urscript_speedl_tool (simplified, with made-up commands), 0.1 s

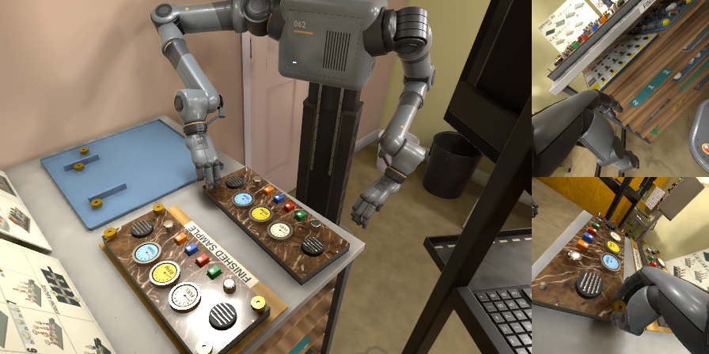R -148 603 787, -1 100 0, 37 0 -93, 19, tips 17 30 122, 25 65 124, 6 66 124, -13 40 62. L 334 751 817, 0 100 0, 83 0 56, 80, tips 17 2 123, 28 -94 124, 6 -95 125, -17 -96 121. Base. Camera 1533, 1 60 80, 100 -1 0

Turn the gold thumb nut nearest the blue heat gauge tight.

right: speedl(in_tool([0.000, 0.000, 0.000, 0.02, 0.00, 1.29]), a=5)
right: rq_move(246)
right: set_thumb([0.011, 0.030, -0.019])
right: set_index([0.000, -0.018, -0.008])
right: set_middle([0.000, -0.026, -0.008])
right: set_ring([-0.001, 0.000, -0.027])
left: speedl(in_tool([0.000, 0.000, 0.000, 0.00, 0.00, 0.00]), a=5)
left: rq_move(42)
left: set_thumb([0.000, 0.000, 0.000])
left: set_index([0.000, 0.000, 0.000])
left: set_middle([0.000, 0.000, 0.000])
left: set_ring([0.000, 0.000, 0.000])
set_base([0.000, 0.000, 0.00])
